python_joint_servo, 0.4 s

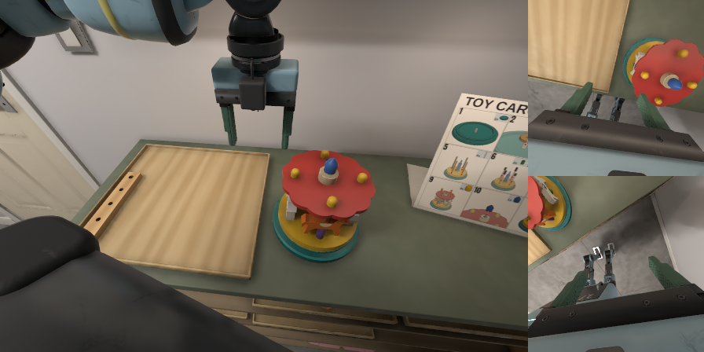R joints 143 56 -69 124 -48 115 -99, 300 -246 364, 0 0 -100, 0 -100 0, 110. L joints 146 37 -101 105 117 -91 82, 449 158 272, 0 -1 -100, 28 -96 1, 80. Torso joints 430. Base. Head 23 46. Camera 175 32 490, 64 27 -72, 39 -92 0
right.servo_j([2.493, 0.969, -1.199, 2.162, -0.834, 2.002, -1.722])
right.gripper.move(0.110)
left.servo_j([2.546, 0.645, -1.768, 1.837, 2.034, -1.592, 1.438])
left.gripper.move(0.080)
torso.move(0.430)
base.move(0.000, 0.000, 0.000)
head.move(0.400, 0.801)

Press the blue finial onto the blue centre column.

right.servo_j([2.494, 0.968, -1.199, 2.162, -0.834, 2.003, -1.722])
left.servo_j([2.550, 0.666, -1.766, 1.853, 2.037, -1.604, 1.434])
